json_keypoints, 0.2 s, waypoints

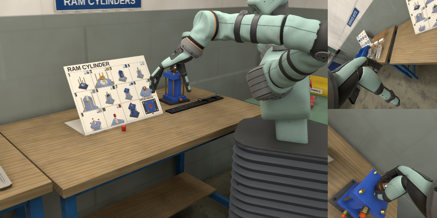R 582 -362 171, 2 -4 -100, 82 -56 4, 19, tips 13 23 104, 18 54 105, 4 56 106. L 328 437 309, 0 0 -100, -94 -35 0, 81, tips 13 10 103, 18 -89 104, 3 -90 105. Base. Camera 25 1327 576, 32 -89 -33, -94 -35 1
{"right": {"points": [579.6, -357.5, 290.4, 566.1, -351.4, 169.7, 598.3, -373.4, 171.4], "thumb": [12.7, 23.3, 103.9], "index": [17.6, 54.0, 105.4], "middle": [3.6, 56.0, 105.6]}, "left": {"points": [327.8, 436.6, 428.6, 280.9, 419.3, 308.5, 375.3, 454.3, 308.8], "thumb": [12.7, 10.3, 103.3], "index": [17.8, -89.0, 104.3], "middle": [3.4, -89.5, 105.2]}, "base": [0.0, 0.0, 0.000]}

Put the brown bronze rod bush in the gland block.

{"right": {"points": [581.3, -357.4, 289.0, 573.8, -355.5, 168.6, 594.1, -369.3, 169.6], "thumb": [12.6, 29.7, 102.4], "index": [17.6, 48.9, 103.4], "middle": [3.8, 51.2, 104.1]}, "left": {"points": [328.1, 436.4, 428.3, 281.0, 419.1, 308.2, 375.4, 454.0, 308.3]}, "base": [0.2, -0.1, 0.000]}
